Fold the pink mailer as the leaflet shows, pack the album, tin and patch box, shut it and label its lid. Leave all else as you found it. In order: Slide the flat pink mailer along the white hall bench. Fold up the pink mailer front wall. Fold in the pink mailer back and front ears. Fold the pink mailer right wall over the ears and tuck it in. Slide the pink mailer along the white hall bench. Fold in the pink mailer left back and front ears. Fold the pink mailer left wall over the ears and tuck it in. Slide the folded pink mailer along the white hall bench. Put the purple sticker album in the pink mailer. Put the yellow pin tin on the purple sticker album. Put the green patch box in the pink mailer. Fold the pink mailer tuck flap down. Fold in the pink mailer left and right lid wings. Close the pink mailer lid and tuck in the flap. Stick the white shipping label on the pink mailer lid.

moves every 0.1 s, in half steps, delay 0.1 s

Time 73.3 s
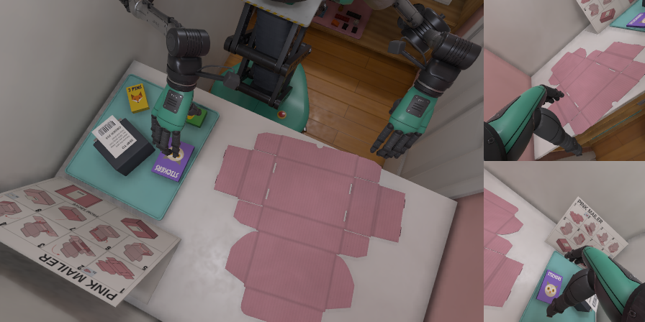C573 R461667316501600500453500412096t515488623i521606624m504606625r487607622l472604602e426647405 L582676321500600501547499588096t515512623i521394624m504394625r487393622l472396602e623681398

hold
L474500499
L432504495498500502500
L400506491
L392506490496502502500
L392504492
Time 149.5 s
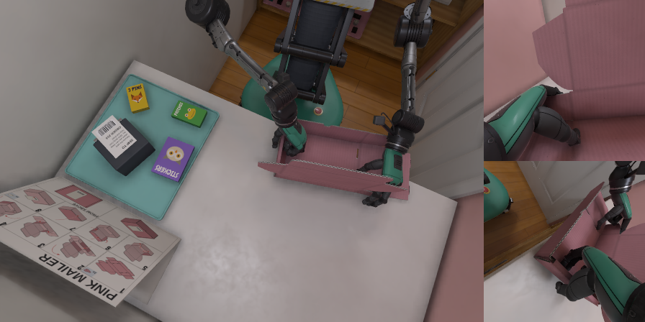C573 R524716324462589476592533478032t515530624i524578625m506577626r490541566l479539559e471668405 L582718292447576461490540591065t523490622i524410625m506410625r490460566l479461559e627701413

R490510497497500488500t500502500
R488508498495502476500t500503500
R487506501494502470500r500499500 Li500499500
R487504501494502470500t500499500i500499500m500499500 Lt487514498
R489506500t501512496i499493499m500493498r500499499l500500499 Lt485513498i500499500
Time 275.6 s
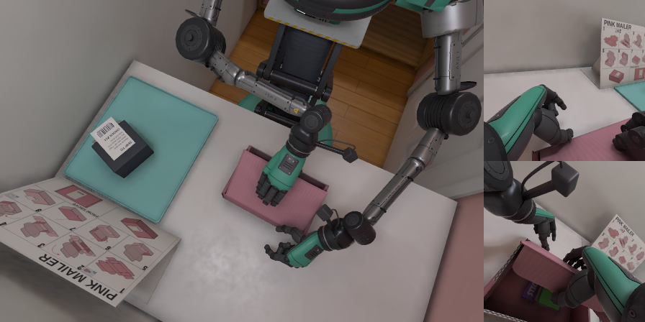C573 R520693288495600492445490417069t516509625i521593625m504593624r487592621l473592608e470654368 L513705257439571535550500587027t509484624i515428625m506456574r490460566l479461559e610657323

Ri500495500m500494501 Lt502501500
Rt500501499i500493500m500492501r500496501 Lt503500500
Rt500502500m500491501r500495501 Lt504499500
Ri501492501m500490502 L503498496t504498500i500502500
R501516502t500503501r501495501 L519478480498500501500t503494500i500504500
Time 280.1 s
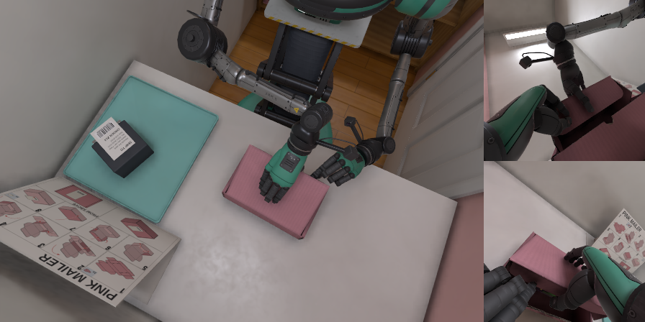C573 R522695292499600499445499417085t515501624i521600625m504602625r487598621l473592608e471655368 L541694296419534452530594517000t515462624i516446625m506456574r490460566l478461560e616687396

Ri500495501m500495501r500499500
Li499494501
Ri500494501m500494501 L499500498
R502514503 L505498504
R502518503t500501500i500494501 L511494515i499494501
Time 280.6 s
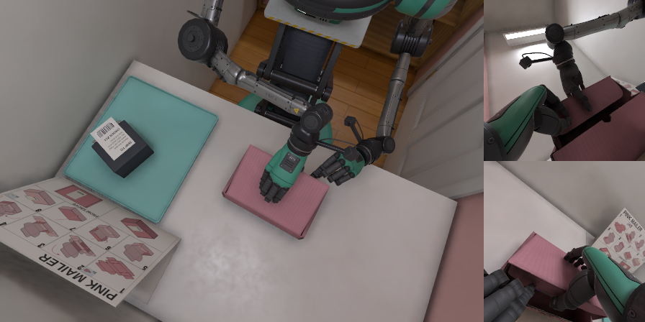C573 R522695292499600499445498417084t515501624i521599625m504601624r487598621l473592608e471655368 L541694296419534453530594517000t515462624i516445625m506456574r490460566l478461560e616687397

R502522508506500494500i500494501e497502502 L522484522
R502524508m500494502 L534476529502502499500i500499500
R501526506509500495500t501505501m500493502 L547468526504510491500i500503500e570470514
R503528505510500494500t501506501i500493501m500492502 L549462523507516484500i501504499
Rt501507501m500491502 L532474512507514487500
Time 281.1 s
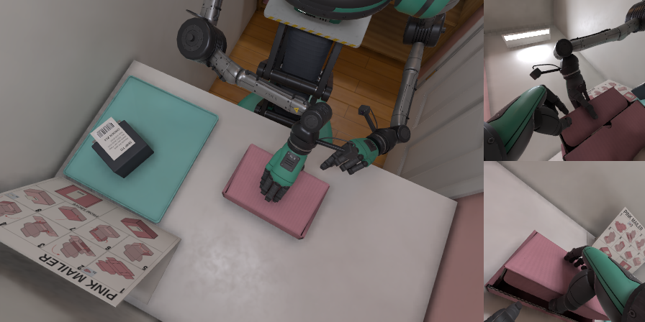C573 R522697293499600498445498417089t515497624i521600625m504603624r487598621l473592608e470655369 L550688303419539457535592517000t515462624i516442626m506456574r490460566l478461560e624683401

Rt501505501i500492501m500491502r501498500l499504498
R498522501i501495501m501496502r501496500l499503499 L500500496
Rt501510502i501493502m501495502l500502499
Rt501515502i500491502m501494502
Rt501518502i500490502
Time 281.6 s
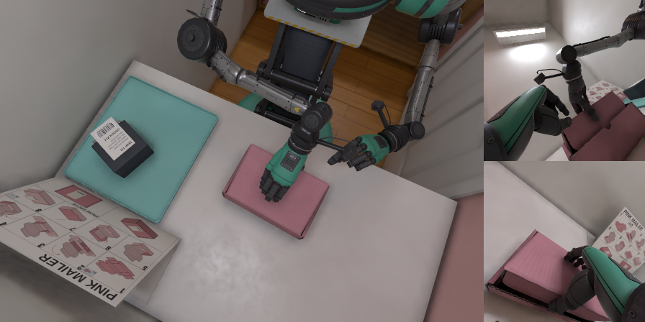C573 R523697293499600498445498417091t515495624i521600625m504603624r488597621l473594607e470655369 L552686304418543461539590517000t515462624i516444625m506456574r490460566l478461560e632679400

Rt501522501i500487502m500492502 L499502494
Rt501524501i500485502m500491502 L498504492
Rt501522501i500486502
Rt501518501i500487502m501491502
Rt501513501i500489502m501492502r500496501
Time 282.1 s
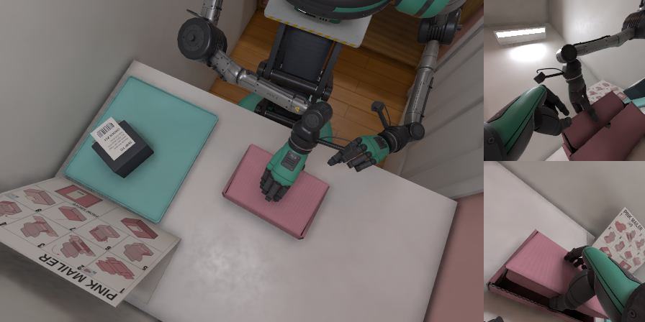C573 R523697293499600497445497417086t514501624i520600625m503604624r488597621l473595607e470655369 L553686304418542461539591517000t515462624i516444625m506456574r490460566l478461560e632679400

Rt501511501i500490502m501493502
R497522499t501510501i500491502
R499524503t501502501i500496501m501497501r500501500l499504498
R500528504t501491499i501504499m501502500r500508500l499509496
R502532508t501486497i501507498m501505500r500512499l500510494
R502532508513500490500t500487497i501507498r500511499l500508496
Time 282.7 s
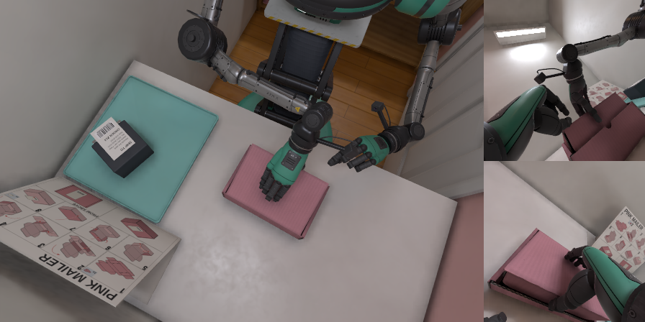C573 R523699294499600499445499417096t515492623i521604624m504607623r488604621l472602603e470656369 L552686303418543461539590517000t515462624i516444625m506456574r490460566l478461560e632679400

R504528507i500506498m500503500l500505497
R504524507t500497499i500502499m500503500
R505526509507500496500
R504530507t500501500
R501530506m501497503
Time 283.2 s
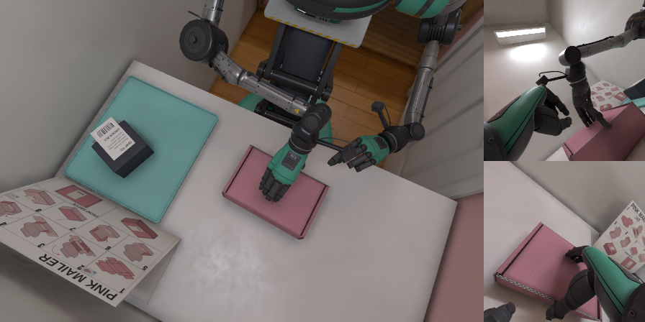C573 R525702296501600501445501417096t515484621i521609622m504614621r488610620l472607600e471658370 L553686304418543461539591517000t515462624i516444625m506456574r490460566l478461560e632679400

R500530504i500499501m501495504
Rm501493505
Rm501491505
R497528502m501489505
Rm502488505
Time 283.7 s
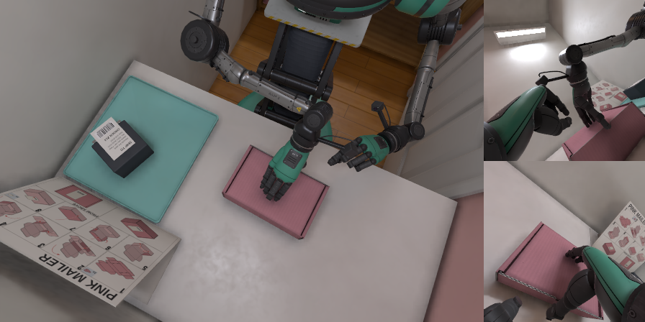C573 R525703296500600499444499417096t515484621i521610622m503616621r488610620l472607600e471658370 L553686304418542461539591517000t515462624i516444625m506456574r490460566l478461560e632679400

R497520502i500498500m502487505
R491492505m502486505
R488464507i500499500m501484505
R487438510i500501500m500486504
R489432509m499502499e483476491
R494458506m499508497
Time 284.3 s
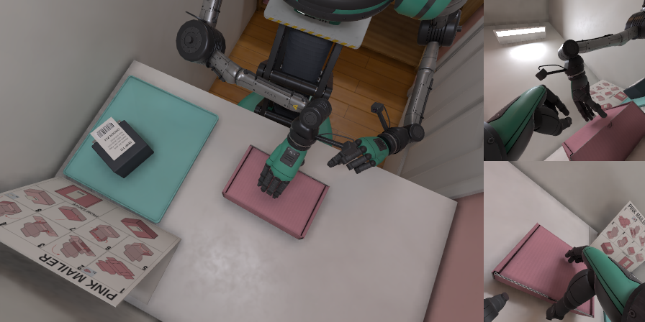C573 R523694298502600503445504417096t515485621i521608623m505600627r488610620l472607600e468655370 L552687303418543461539590518000t515462624i516444625m506456574r490460566l478461560e632679400

hold
hold
hold
Rm500501500
hold
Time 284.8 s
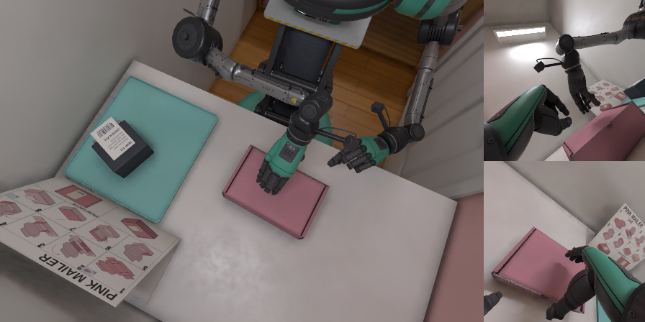C573 R522691298503600504445505417096t515485621i521609623m504609624r488610620l472607600e468654369 L552687303418543461539590518000t515462624i516444625m506456574r490460566l478461560e632679400

Ri499500500m500498500r500499500
Rt500501501i498499501m500476499r500488502l499499501
Rt500502501i496498501m500447482r500453493l502473507
Rt500503501i495497501m501441459r501436470l506441495
Rm502460455r502447447l507436467
Rm502485468r501476454l505460455
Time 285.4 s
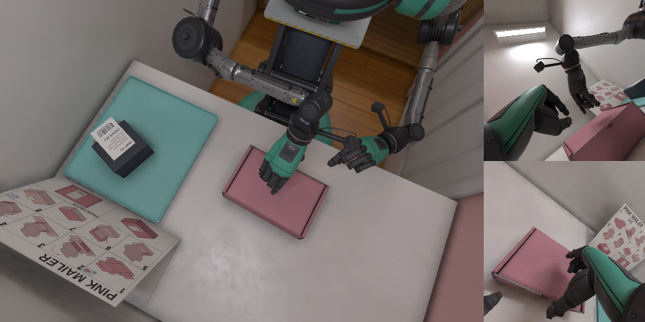C573 R522691298503600504445505417081t515487622i517607623m504558607r488564613l474578608e468654369 L552687303418543461539590518000t515462624i516444625m506456574r490460566l478461560e632679400

Rl501488466
Rl500501487
Rr501500498l500501495
hold
Rr501500499
Rl501500499
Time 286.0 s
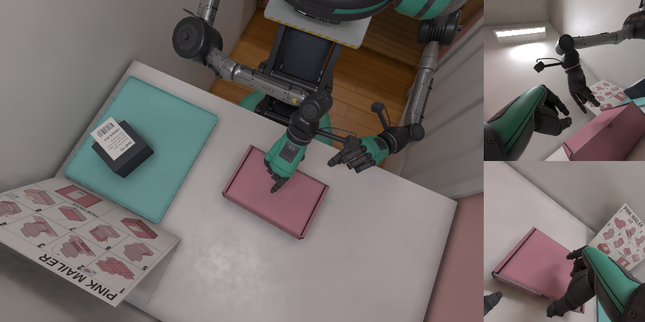C573 R522691298503600504445505417072t515488622i515606624m506543575r490540566l479539560e468654369 L552687303418543461539590518000t515462624i516444625m506456574r490460566l478461560e632679400

hold
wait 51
R462498510498520492500t500504501i500499500
R426498519497540483500t500513502i500494502
R405498523498550480500t500518502i500489502
R405498523498552480500t500515501i500485501e452516545
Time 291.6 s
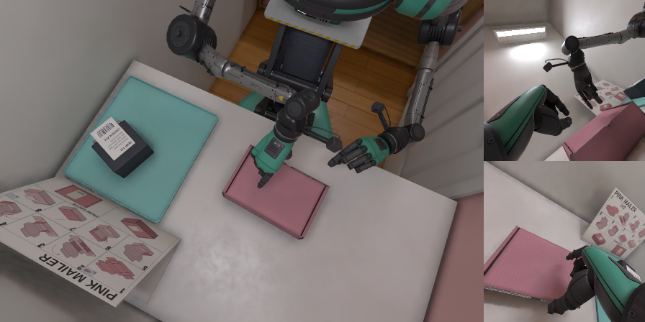C573 R513691300511599502431509428062t515495624i515603625m506543575r490540566l479539560e463657373 L553687303418543461539590518000t515462624i516444625m506456574r490460566l478461560e632679400

R406498525498552480500t500512500i500488500e455512546
R408498524498552480500t500512500i500491499e458514548
R408498524498552480500t500515500i500489500e462514551
R404498526498552480500t500506500i500488500e464512550
R401496528497550479500t500503500i499488500
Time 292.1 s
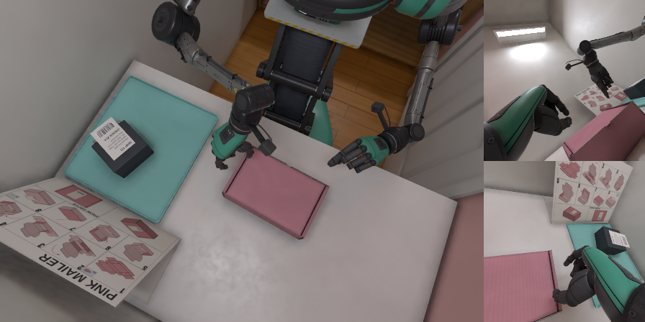C573 R486690307529595489408525471028t515518625i515580625m506543575r490540566l479539560e450661388 L552687303418543461539590517000t515462624i516444625m506456574r490460566l478461560e632679400

R401494528497550479500t500501500i499495500
R401490528497548479500i500496500
R402490530500544479500t500503500
R398488532499542478500i501495499m500500499r500500499l500500499e469494552
R395486534499544478500t501510498i501488498m500500497r500500497l500500498e459480553
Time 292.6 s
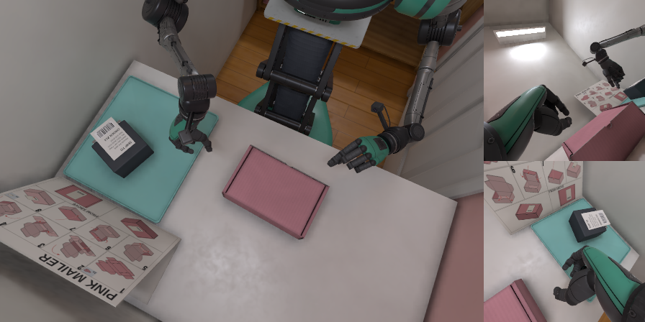C573 R463688313539588474409542506023t515519625i515573625m506543575r490540566l479539560e444663400 L552687303418543461539590518000t515462624i516444625m506456574r490460566l478461560e632679400

R393484534497544479500t500501500i499500500m500501500r499500500l500500499e457470554
R393484534497542479500i499503501r500500501l500500501e466476549
R398486534498540480500l500500501e476482543
R404492533500536484500
R405496530501530490500
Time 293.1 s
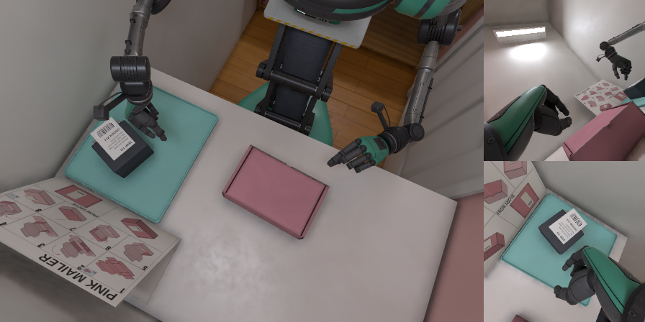C573 R433684322541579455430559539022t515521625i515572626m506544574r490540566l479539560e434657415 L552687303418543461539590517000t515462624i516444625m506456574r490460566l478461560e632679400

R406500529504524495500
R406504529507520501500
R408508528507518505500
R413510528507514508500
R416512526508512509500
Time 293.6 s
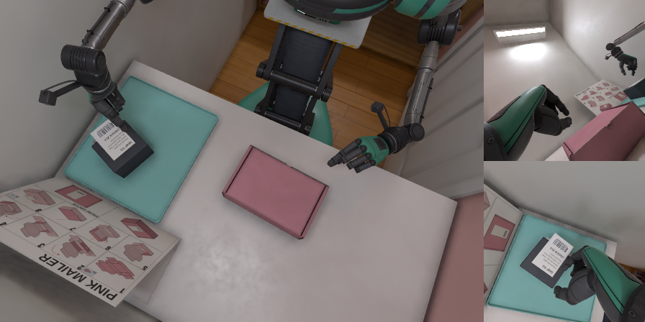C573 R411685329534581452438558553022t515521625i515572626m506544574r490540566l479539560e431654418 L552687303418543461539590518000t515462624i516444625m506456574r490460566l478461560e632679400

R414512527509512509500
R422512525509512509500
R451508516
R482502505
hold
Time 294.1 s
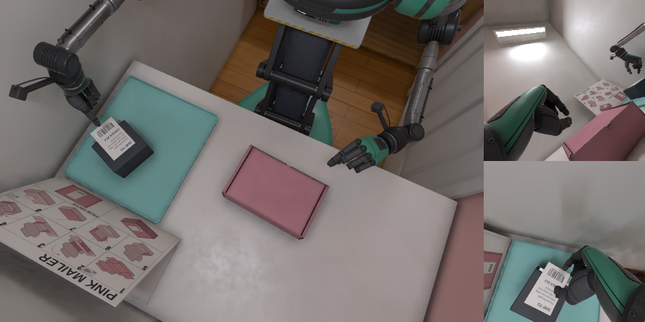C573 R393688334526585455439551561022t515521625i515572626m506544574r490540566l479539560e429650418 L552687303418543461539590518000t515462624i516444625m506456574r490460566l478461560e632679400

hold
R495522503502500499500
R488544507504498495500
R490554506504498495500
R494548501503498498500e503504496
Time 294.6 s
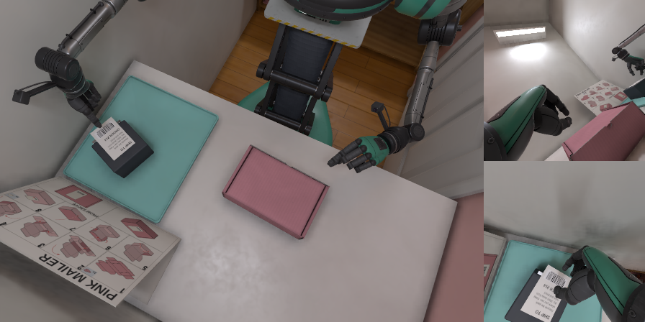C573 R392694335527586457440550562022t515521625i515572626m506544574r490540566l479539560e430651417 L552687303418543461539590518000t515462624i516444625m506456574r490460566l478461560e632679400

R500540500
R500530500
R502518499500500500500
R500506500
hold
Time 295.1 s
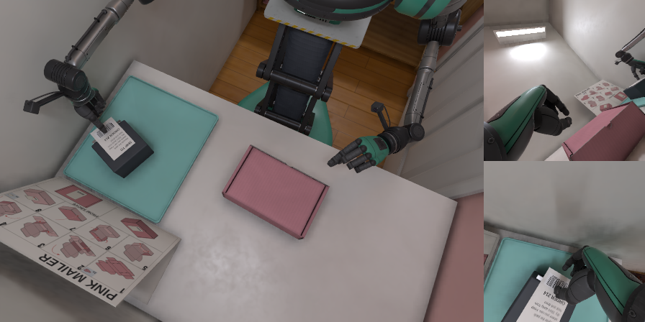C573 R391702335528586458439550562022t515521625i515572626m506544574r490540566l479539560e431653417 L552687303418543461539590518000t515462624i516444625m506456574r490460566l478461560e632679400

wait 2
Lt514494499i499485503m500500505r500500501
Lt537480491i500455500m498490532r499500517l501501506
Lt547464477i505429484m497446551r496473548l496492530
Lt535453462i508432472m498403530r493421546l487458544
Lt504450457i509458475m500402495r493402516l479424524
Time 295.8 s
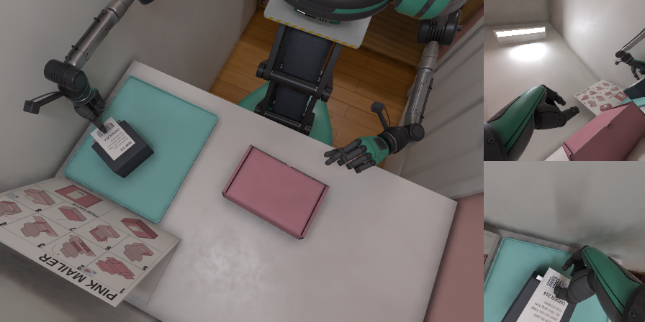C573 R391702335528586458439550562022t515521625i515572626m506544574r490540566l479539560e431653417 L552687303418543461539590518007t550446617i516402626m504446608r489459587l480461569e632679400

Lt494467470i507483486r496425488l484425496
Lt492482483i504494494r499468482l494455482
Lt495495496i502496495m500494494r500489491l500486489
R502500499t500504500i500496500 Lr500494494l501497497
R509500495t500506500i500494500 Ll501498497
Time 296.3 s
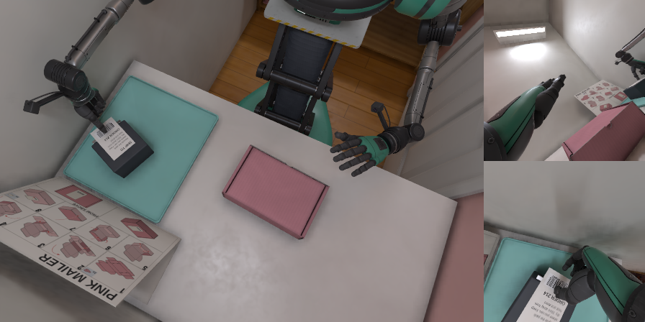C573 R391702335528586458439550562022t515521625i515572626m506544574r490540566l479539560e431653417 L552687303418543461539590517029t557396574i527358598m504347602r483359601l459379588e632679400

R516498491t500506500i500494500 Lr500498498
R515498489t500505500i500494500 Lr500499499
R509498492t500505500i500494500
R504498495t500505500i501494500
Rt500505500i501493500
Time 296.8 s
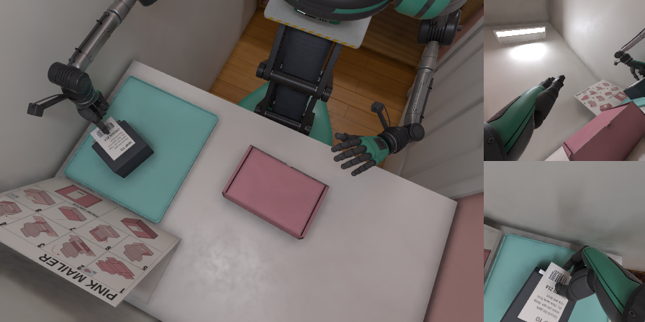C573 R394702334528586458439550562010t515529625i515564626m506544574r490540566l479539560e431653416 L552687303418543461539590518030t556396574i527357597m504347602r482355598l460379588e632679400

Rt500505500i501494500
R498498501t500505500i501494500
R498498501t500500499i501493499
R498498501t500503499i501493499
R498498501t501508498i501494498m500499499r500500499
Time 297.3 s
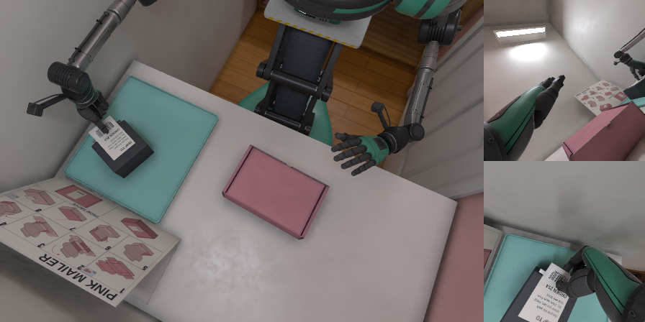C573 R394701334528586458440550562003t515532625i516557626m506544574r490540566l479539560e431653416 L552687303418543461539590517030t556396574i527357597m504347602r482355598l460379588e632679400

R498498501t501513497i501493497m500500497r500500497l500500498
Rl501500497
R497500502t501512496m500500497r500500497
Rm500500497r500500497l501501497
Rt501512496m500500497
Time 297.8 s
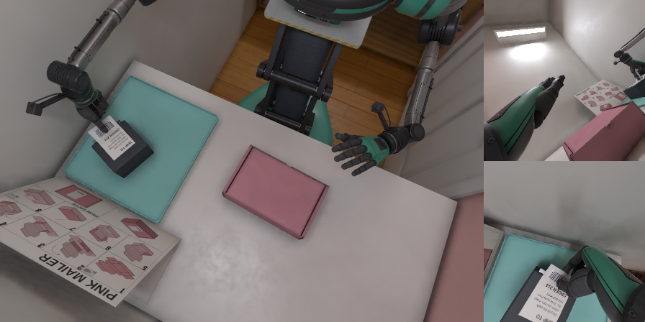C573 R394701333528586458439550562000t515535624i517550624m506544571r491540563l479539557e431653416 L553687303418543461539590518030t556396574i527357597m504347602r482355598l460379588e632679400

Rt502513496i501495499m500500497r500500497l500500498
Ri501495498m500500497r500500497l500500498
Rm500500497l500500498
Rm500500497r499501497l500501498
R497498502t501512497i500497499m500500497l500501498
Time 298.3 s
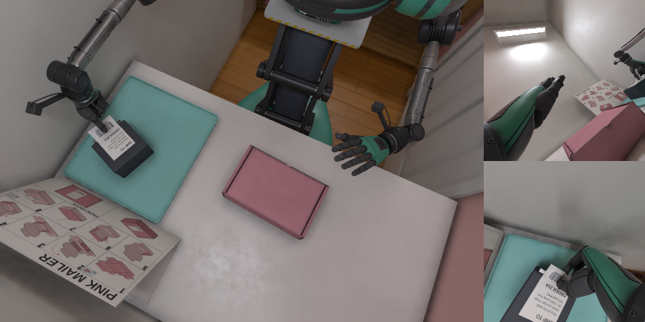C573 R394701333529586458439550562000t515535624i517550624m507544566r491540559l479540553e431653416 L553687303418543461539590518030t556396574i527357597m504347602r482355598l460379588e632679400

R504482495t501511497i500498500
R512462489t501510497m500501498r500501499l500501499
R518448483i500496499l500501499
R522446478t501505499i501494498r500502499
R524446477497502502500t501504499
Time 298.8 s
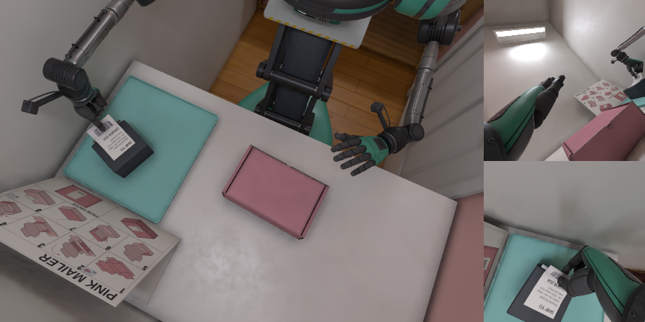C573 R396694331528586458440550562000t516541623i517552625m507545563r490542557l478542551e431652414 L552687303418543461539590517030t556396574i527357597m504347602r482355598l460379588e632679400

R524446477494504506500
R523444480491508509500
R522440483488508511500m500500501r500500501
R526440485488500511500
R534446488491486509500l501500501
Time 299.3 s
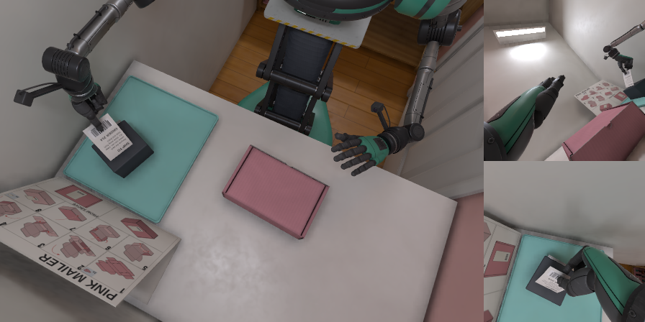C573 R402678325520585450439550561000t516540624i517552625m507545563r490543556l478542551e431650412 L552687303418543461539590518030t556396574i527357597m504347602r482355598l460379588e632679400

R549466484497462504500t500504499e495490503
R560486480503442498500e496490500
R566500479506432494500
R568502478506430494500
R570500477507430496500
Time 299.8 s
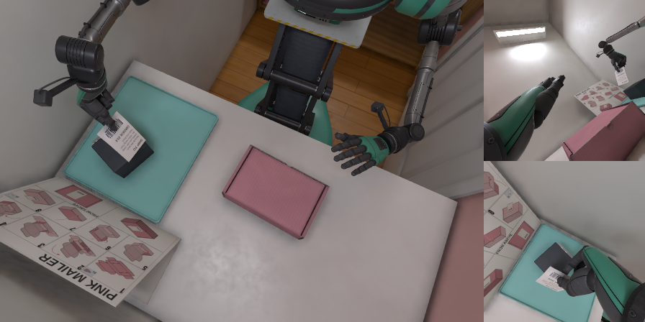C573 R416672322535585460420549535000t516540624i517552625m507545564r490543557l479542552e430649411 L552687303418543461539590517030t556396574i527357597m504347602r482355598l460379588e632679400

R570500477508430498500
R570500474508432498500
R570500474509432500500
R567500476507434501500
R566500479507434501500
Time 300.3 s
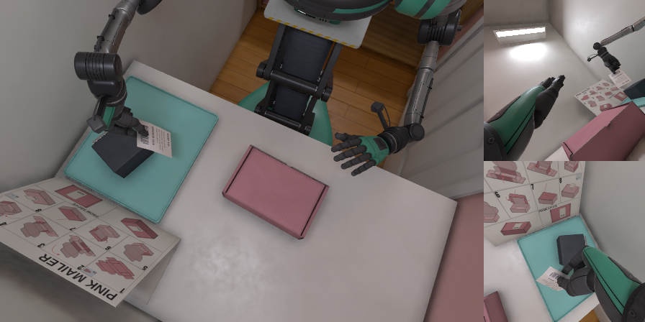C573 R435672317551586495415550485000t516540624i517552625m507545564r490543557l479542552e432648403 L552687303418543461539590518030t556396574i527357597m504347602r482355598l460379588e632679400

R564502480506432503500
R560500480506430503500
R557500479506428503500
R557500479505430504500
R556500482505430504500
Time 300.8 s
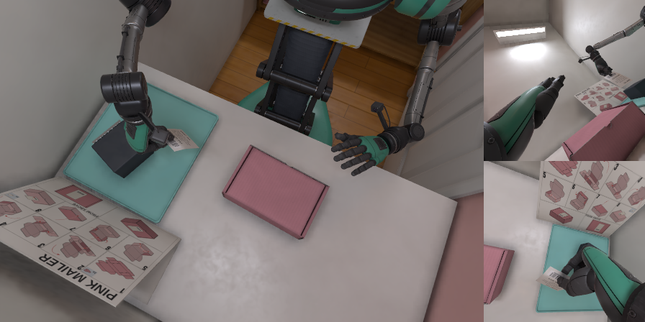C573 R451673313541586531438551440000t516540624i517552625m507545564r490543557l479542552e436647393 L552687303418543461539590518030t556396574i527357597m504347602r482355598l460379588e632679400

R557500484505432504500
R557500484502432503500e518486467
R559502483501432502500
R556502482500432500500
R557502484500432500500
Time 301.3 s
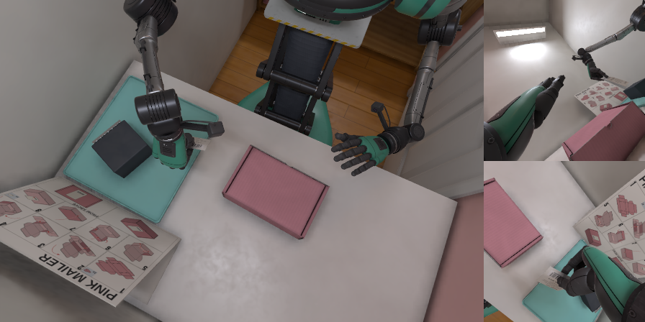C573 R465673309511586550483551416000t516540624i517552625m507545564r490543557l479542552e442644383 L552687303418543461539590517030t556396574i527357597m504347602r482355598l460379588e632679400

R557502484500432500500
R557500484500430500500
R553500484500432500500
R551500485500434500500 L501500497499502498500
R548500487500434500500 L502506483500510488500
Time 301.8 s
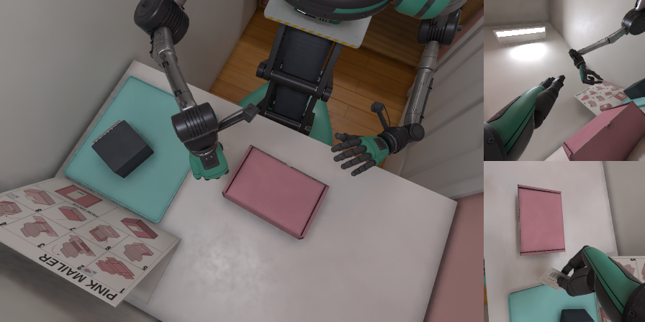C573 R478673304479586547535552422000t516540624i517552625m507545564r490543557l479542552e449642375 L552687303418543461539590518030t556396574i527357597m504347602r482355598l460379588e632679400

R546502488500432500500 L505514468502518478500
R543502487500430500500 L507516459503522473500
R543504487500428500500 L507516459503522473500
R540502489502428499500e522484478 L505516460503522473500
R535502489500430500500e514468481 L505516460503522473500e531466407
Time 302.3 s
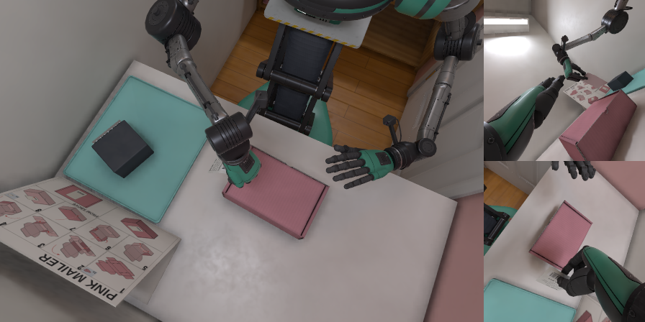C573 R489674300454585525574552457000t516540624i517552625m507545564r490543557l479542552e457640368 L553690296422557474556582511030t556396574i527357597m504347602r482355598l460379588e641676383

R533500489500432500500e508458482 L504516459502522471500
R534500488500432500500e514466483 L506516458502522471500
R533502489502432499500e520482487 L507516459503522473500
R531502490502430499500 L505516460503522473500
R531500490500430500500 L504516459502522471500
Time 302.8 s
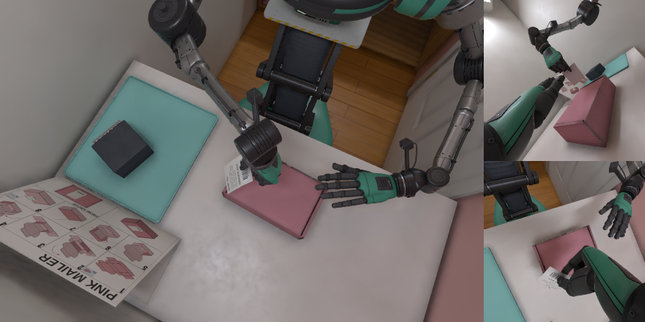C573 R498675296448585494584553510000t516540624i517552625m507545564r490543557l479542552e461632363 L555696286435575491576565500030t556396574i527357597m504347602r482355598l460379588e645667359

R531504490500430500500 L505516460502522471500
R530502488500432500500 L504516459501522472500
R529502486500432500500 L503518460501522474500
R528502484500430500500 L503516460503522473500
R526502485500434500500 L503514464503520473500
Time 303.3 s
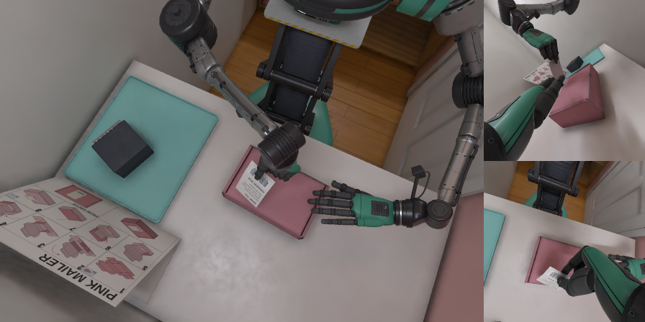C573 R507675292461585464562553557000t516540624i517552625m507545564r490543557l479542552e467631360 L557701276455589504588545483030t556396574i527357597m504347602r482355598l460379588e635662340

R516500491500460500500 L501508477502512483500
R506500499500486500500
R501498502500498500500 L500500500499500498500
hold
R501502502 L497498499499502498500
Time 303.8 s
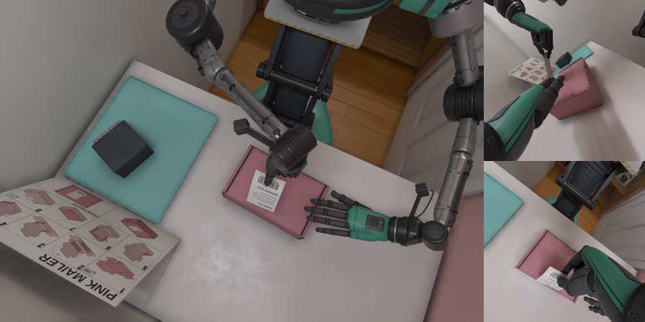C573 R511676289474585454542553574000t516540624i517552625m507545564r490543557l479542552e470630359 L557704271467594509591534475030t556396574i527357597m504347602r482355598l460379588e628660332

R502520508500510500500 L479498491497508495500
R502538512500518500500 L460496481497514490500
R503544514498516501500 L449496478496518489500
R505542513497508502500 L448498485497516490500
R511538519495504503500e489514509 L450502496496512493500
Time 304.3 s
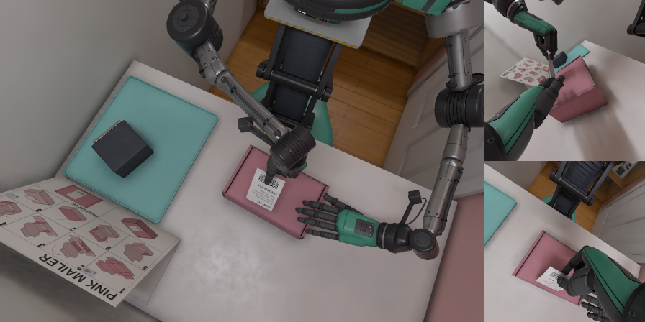C573 R512683292469584456548554569000t516540624i517552625m507545564r490543557l479542552e469635360 L550703268474596510589527465030t556396574i527357597m504347602r482355598l460379588e616657325

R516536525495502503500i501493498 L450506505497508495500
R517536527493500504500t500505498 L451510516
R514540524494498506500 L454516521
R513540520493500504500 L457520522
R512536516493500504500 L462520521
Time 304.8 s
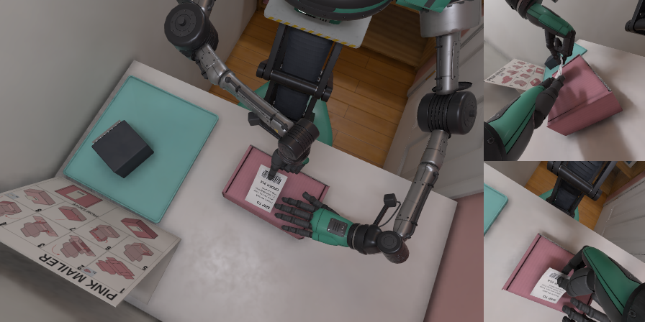C573 R515692297466581452547559566000t516539624i517551625m507545564r490543557l479542552e467639362 L538706270478597510589524460030t556396574i527357597m504347602r482355598l460379588e609658324

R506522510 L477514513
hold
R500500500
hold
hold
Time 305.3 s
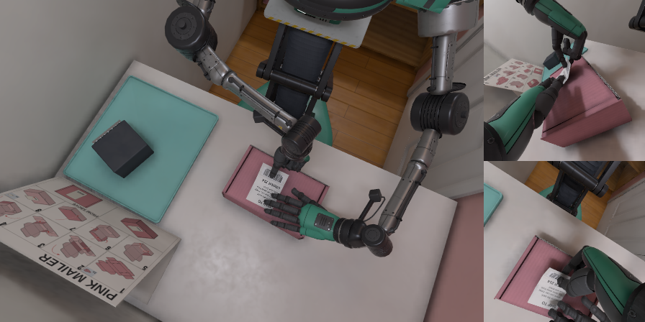C573 R516697299465579449546562564000t516539624i517551625m507545564r490543557l479542552e467641363 L533709273478597510589524460030t556396574i527357597m504347602r482355598l460379588e607660325

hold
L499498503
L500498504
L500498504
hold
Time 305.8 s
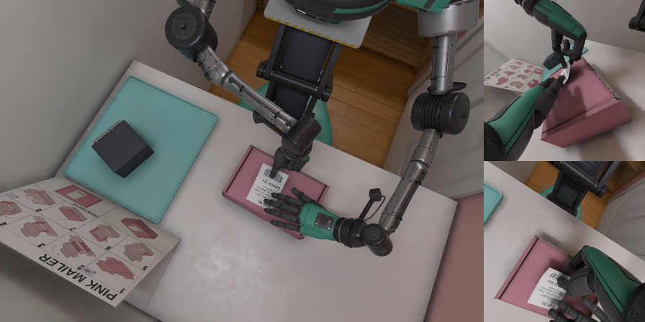C573 R516697299465579449546562564000t516539624i517551625m507545564r490543557l479542552e467641363 L533709273478597510589524460030t556396574i527357597m504347602r482355598l460379588e608660325

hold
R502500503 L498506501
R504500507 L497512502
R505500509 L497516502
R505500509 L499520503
